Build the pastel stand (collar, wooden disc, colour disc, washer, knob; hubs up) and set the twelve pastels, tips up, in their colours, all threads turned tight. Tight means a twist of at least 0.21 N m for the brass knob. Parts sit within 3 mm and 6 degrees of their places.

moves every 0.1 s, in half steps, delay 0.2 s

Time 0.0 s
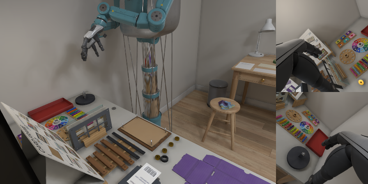C527 R406590581500600500431500428096t515488623i523605624m506606625e460534660 L435559496500600500569500572096t515512623i521394624m504394625e523526499

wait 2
Ri501500500
Ri502500500m501500500
Rm502500500
Rm502500500
hold
Ri501500500
hold
Ri500498501
R505496483500496500500t500505501i500491501m500494500 L510500488497502503500
R514490456500490500500t500511501i500486501m500488500 L525498472493506508500
R522482423500482500500t500512501i500488500m500488500 L544498451487510515500
R530474396500476500500t500513500i500490500m500488500 L560498435481514519500
R535470381500472500500t500512500i500489500m500488500 L570498421480516525500
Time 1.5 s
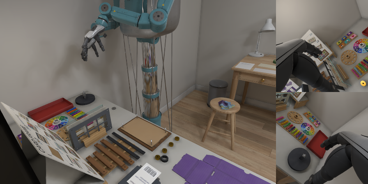C527 R407589577500600500433500426090t515493624i524596626m506600625e459536658 L437558493497600498570504571096t515512623i521394624m504394625e527527497

R537468373500470500500t500512500i500489500m500488500 L577498415479518527500e637484456
R536468371500468500500t500502500i500501500m500499500 L577496415477518526500e635472464
R536468371500468500500t500513499i500496499m500495499 L573496418479516527500e624466478
R536468371498468499500t500501500i500497500m500497500 L564498430482516524500
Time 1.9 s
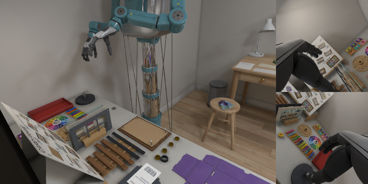C527 R414583553500600500449500414060t515509624i524582626m506585625e451541642 L450558477480597485575525561096t515512623i521394624m504394625e551526488

R538468369498470499500t500504500m500495500 L551500443486514519500
R538468369498470499500t500506500i500497500m500497500e455478388 L532500464492508512500
R538468369498468499500t501522496i499490498m500491498e434458390 L513500485
R534470375498470499500t500504500i500497500m500497500e424440393 L501500498
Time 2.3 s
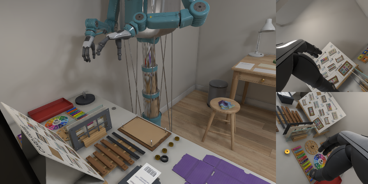C527 R421577526500600500469500405050t515514624i524579626m506581625e444542618 L463557462462589476576545547096t515512623i521394624m504394625e573520485

R531472380501472498500t500493501i500503501m500501501e444432391
R529474394501474498500i501506501e477440399
R525476411498478499500
R518484443498486499500
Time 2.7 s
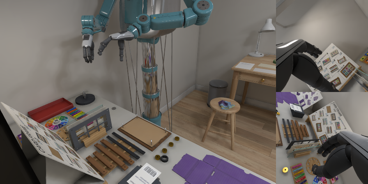C527 R428571499500600501491501400038t515523624i523575625m506576625e431530595 L464557460459588475575548546096t515512623i521394624m504394625e576519485

R508494475
R501500496
hold
hold
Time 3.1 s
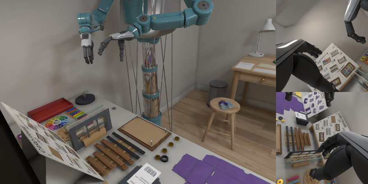C527 R432567486500600501502501400048t515516625i524578626m506578626e432523582 L465557460459588475575548546096t515512623i521394624m504394625e575519485

B500501501
B503506505
B507516511
B510527519
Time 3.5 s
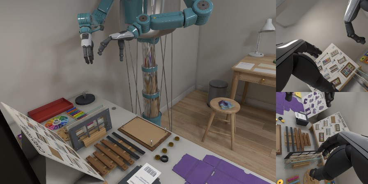C527 R432567486500600500502500400048t515515625i524578626m506578626e432524582 L465557460459588475575547546096t515512623i521394624m504394625e576519485

R505502491500500500500 B514537527
B517546533
B520553538
B521558541
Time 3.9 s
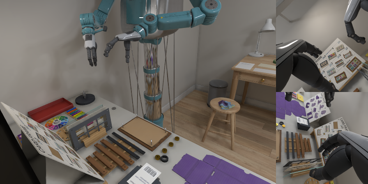C527 R442567472500600500507500400048t515515625i524578626m506578626e437524567 L476557448461588473572547550096t515512623i521394624m504394625e586519478

B522561543
B522562544
B522560544
B521557542
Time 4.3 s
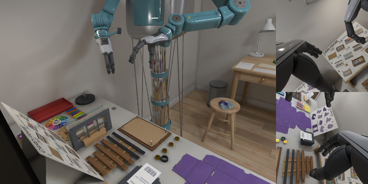C527 R468567441500600500519500402048t515515625i524578626m506578626e452524535 L505557420464588469566547559096t515512623i521394624m504394625e610519464

L499498502498500499500 B519552538
L497498503 B517546533
B514537527
B510528520
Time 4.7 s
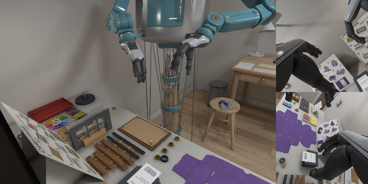C527 R500567412500600500532500405048t515515625i524578626m506578626e471524503 L539557396468588464558548566096t515512623i521394624m504394625e637519453

B507517512
B503507505
hold
hold
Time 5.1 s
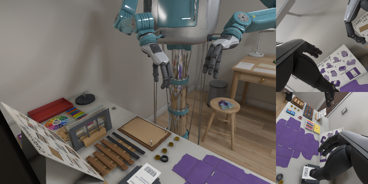C527 R517567398500600500538500407048t515515625i524578626m506578626e482524488 L557557385471588462553548570096t515512623i521394624m504394625e651519449

hold
hold
hold
hold
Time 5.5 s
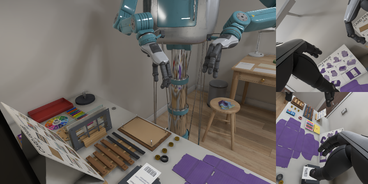C527 R516567399500600500538500407048t515515625i524578626m506578626e482524488 L556557386471588462554548570096t515512623i521394624m504394625e651519449

hold
hold
hold
hold
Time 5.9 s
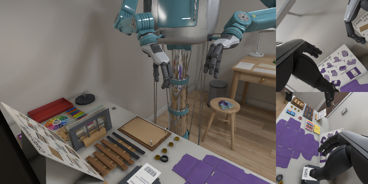C527 R517567399500600500538500407048t515515625i524578626m506578626e482524488 L557557386471588462553548570096t515512623i521394624m504394625e651519449

R500502500 L500502500
R500508500e502508501 L500508500e498514506
R500516500e502518501 L500516500e497528510
R500526500e504528501 L500524500e496540511
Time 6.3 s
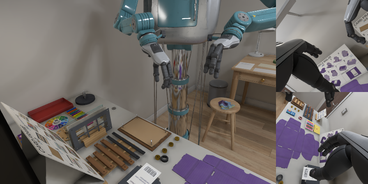C527 R517567399500600500538500407048t515515625i524578626m506578626e482524488 L557557386471588462553548570096t515512623i521394624m504394625e651519449

R500532500e504536501 L500532500e495546511
R500540500e504542501 L500540500e495552511
R500548500e504546501 L500548500e495556511
R500556500e504548501 L497554501e492558512
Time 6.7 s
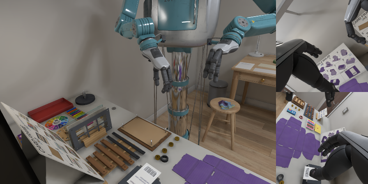C527 R517573399500600500538500408048t515515625i524578626m506578626e483529488 L557562386471588462553548570096t515512623i521394624m504394625e651527451

R500552500e504546501 L500552500e495556511
R500544500e502544501 L500546500e496552507
R500540500e500544500 L500542500e496548505
R500542500e502544501 L500542500e496548505
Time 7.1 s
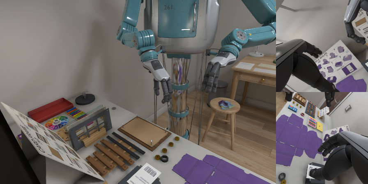C527 R517583399500600500538500407048t515515625i524578626m506578626e484539489 L557573386471588462553548570096t515512623i521394624m504394625e649538454

R500542500e500544500 L500540500e499546504
R500542500e500544500 L500542500e499548504
R500544500e500546500 L500544500e496550505
R500546500e502546501 L500546500e496550507
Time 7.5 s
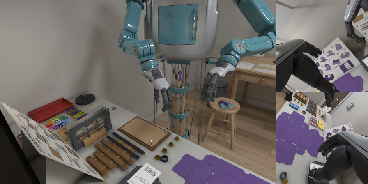C527 R517592399500600500538500407048t515515625i524578626m506578626e484548489 L557581386471588462553548570096t515512623i521394624m504394625e649548455

R500544500e502544501 L500544500e496548505
R500540500e500544500 L500542500e499546504
R500540500e500544500 L500540500e499546502
R500544500e500544500 L500542500e497548503
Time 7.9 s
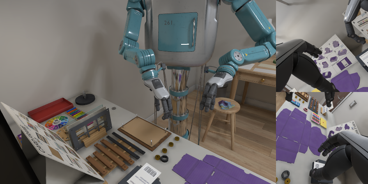C527 R517601399500600500538500407048t515515625i524578626m506578626e484557489 L557591386471588462553548570096t515512623i521394624m504394625e648559456

R500542500e500544500 L500542500e497548503
R500544500e500544500 L500544500e497548503
R500542500e500544500 L500542500e497546503
R500540500e500544500 L500540500e497546501
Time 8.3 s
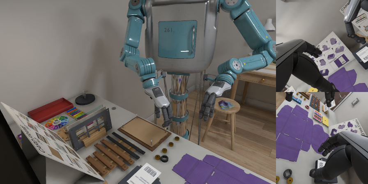C527 R517610399500600500538500407048t515515625i524578626m506578626e484567489 L557600386471588462553548570096t515512623i521394624m504394625e648569457

R500538500e501544498 L500540500e497546501
R500542500e501544498 L500542500e497548503
R500542500e499544497 L500542500e497548503
R500544500e498546499 L500544500e497548503
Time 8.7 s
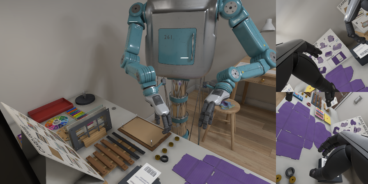C527 R517619399500600500538500407048t515515625i524578626m506578626e484576489 L557608386471588462553548570096t515512623i521394624m504394625e647578457

R500544500e500546500 L500544500e497548503
R500542500e501546498 L500542500e496548505
R500540500e501546498 L500540500e497548503
R500542500e499546497 L500542500e497548503
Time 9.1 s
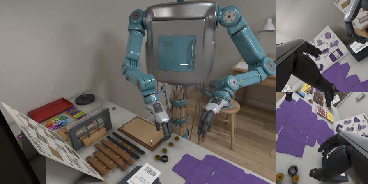C527 R517628399500600500538500407048t515515625i524578626m506578626e484586488 L557618386471588462553548570096t515512623i521394624m504394625e647588458

R500542500e499546497 L500540500e496548505
R500536500e499546497 L500536500e497548503
R500526500e497544497 L500528500e497544501
R500518500e497530497 L500520500e497534503
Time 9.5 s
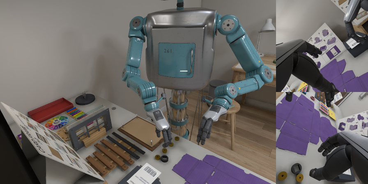C527 R517637399500600500538500407048t515515625i524578626m506578626e484596488 L557626386471588462553548570096t515512623i521394624m504394625e646598459

Re501514498 Le496518505
R500502500
hold
hold
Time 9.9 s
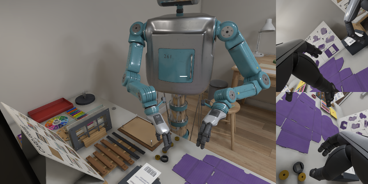C527 R517641399500600500538500407048t515515625i524578626m506578626e483602488 L557630386471588462553548570096t515512623i521394624m504394625e646605460

hold
hold
R502514501500486500500
R504528501500472500500
R502540501500466500500
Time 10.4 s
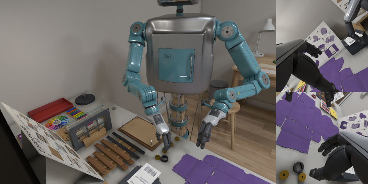C527 R517641399500600500538500407048t515515625i524578626m506578626e483602488 L557630386471588462553548570096t515512623i521394624m504394625e645605460

R502546501500470500500
R501548503500480500500
R502540501500490500500
R500524500
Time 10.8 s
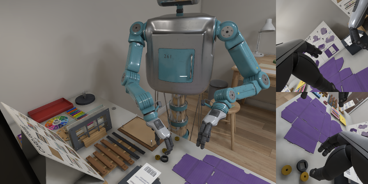C527 R518648399500600500556500417048t515515625i524578626m506578626e482601486 L557630386471588462553548570096t515512623i521394624m504394625e645605460

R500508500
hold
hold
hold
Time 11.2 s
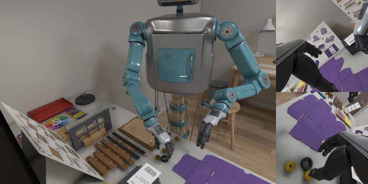C527 R518654399500600500560500420048t515515625i524578626m506578626e483600486 L557630386471588462553548570096t515512623i521394624m504394625e645605460

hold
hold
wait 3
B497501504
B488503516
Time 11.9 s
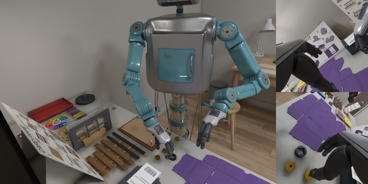C527 R518654399500600500560500420048t515515625i524578626m506578626e483601486 L557630386471588462553548570096t515512623i521394624m504394625e645605460

B475506532
B463508547
B454510559
B449511566
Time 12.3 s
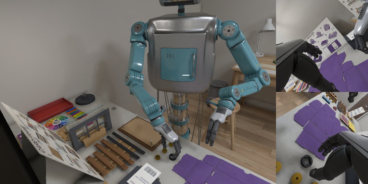C527 R530654402500600500565500424048t515515625i524578626m506578626e488601486 L570631391474588460549548573096t515512623i521394624m504394625e651605468

B448511568
B450510565
B456509558
B465508547
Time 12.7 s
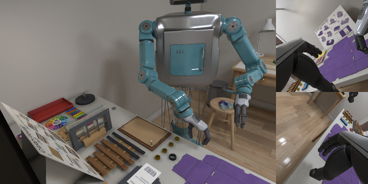C527 R566654418500600500579500438048t515515625i524578626m506578626e507600492 L607630416482588456533548581096t515512623i521394624m504394625e671605505

B476506532
B489503514
hold
hold
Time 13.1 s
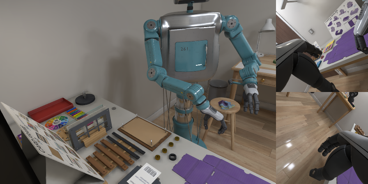C527 R587653432500600500586500449048t515515625i524578626m506578626e521600498 L628630435488588453523548585096t515512623i521394624m504394625e681605535

hold
hold
hold
hold
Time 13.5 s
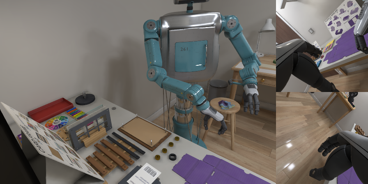C527 R586654431500600500586500449048t515515625i524578626m506578626e521601499 L627630434488588454523548585096t515512623i521394624m504394625e681605536

hold
hold
hold
R500508500e500508500 L500508500e495512503
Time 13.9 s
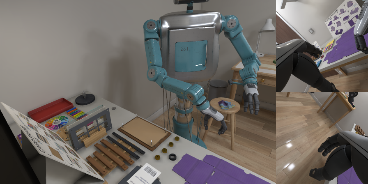C527 R586654431500600500586500449048t515515625i524578626m506578626e521601499 L627630434488588454523548585096t515512623i521394624m504394625e681605536

R500524500e502526501 L500524500e487532507
R500542500e502544501 L500542500e482552509
R500552500e502552501 L500552500e481560509
R500556500e500552500 L501554498e481558509
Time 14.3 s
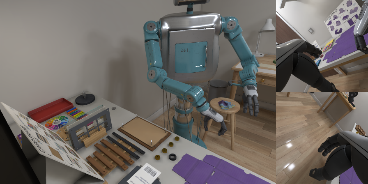C527 R586657432500600500586500449048t515515625i524578626m506578626e522603499 L627634434488588454523548585096t515512623i521394624m504394625e680608537

R500548500e500550500 L500548500e486552506
R500542500e498548499 L500542500e489550503
R500538500e497548497 L500538500e491550503
R498530499e493548496 L500530500e491548501
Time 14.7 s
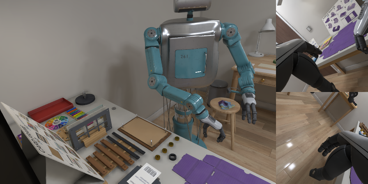C527 R586668431500600500586500449048t515515625i524578626m506578626e522613499 L627645434488588454523548585096t515512623i521394624m504394625e676620539

Re495534496 Le491534501
hold
hold
hold
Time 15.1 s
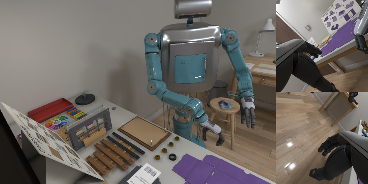C527 R586673431500600500586500449048t515515625i524578626m506578626e521623498 L627649434488588454523548585096t515512623i521394624m504394625e675629539

L500502500
hold
R498488499500502500500
R491462495500508500500
R480432490500518500500
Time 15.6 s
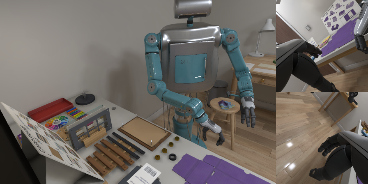C527 R586673431500600500586500449048t515515625i524578626m506578626e521623498 L627649434488588454523548585096t515512623i521394624m504394625e674629539

R469406486500526500500e465488483
R456392480500538500500e448474471
R441390473500550500500e442464463
R430408468502562501500e449464470
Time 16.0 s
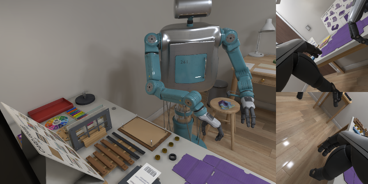C527 R582660430500600500579500439048t515515625i524578626m506578626e516622497 L627649434488588454523548585096t515512623i521394624m504394625e674630539

R421444465502572501500e467480486
R414474461500578500500
R412494460500578500500
R412500458500578500500
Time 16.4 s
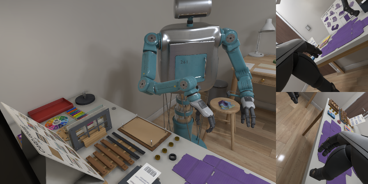C527 R568641423500600500547500412048t515515625i524578626m506578626e506616492 L627649434488588454523548585096t515512623i521394624m504394625e674629539

R414502459500578500500
R416502461500578500500e506488487
R418504462500578500500e501476477
R419510463499574502500e507476477
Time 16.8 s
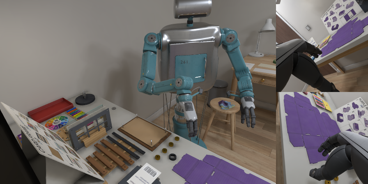C527 R549640415500600500492500400048t515515625i524578626m506578626e506616492 L627649434488588454523548585096t515512623i521394624m504394625e674630539

R425518466499566502500e517482480
R435530472500556500500e519488485
R450546478500542500500
R467554484500526500500
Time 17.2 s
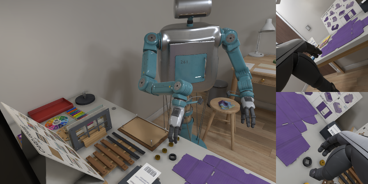C527 R532642408500600500443500418048t515515625i524578626m506578626e507612488 L627649434488588454523548585096t515512623i521394624m504394625e674629539

R482550490499512502500
R493536496499506502500
R498518499
hold
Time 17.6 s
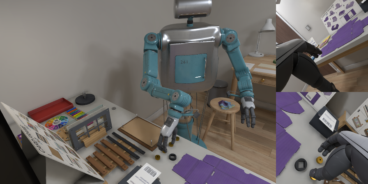C527 R524652404500600500426500432048t515515625i524578626m506578626e511611487 L627649434488588454523548585096t515512623i521394624m504394625e674630539

hold
hold
R514512496
R526524491
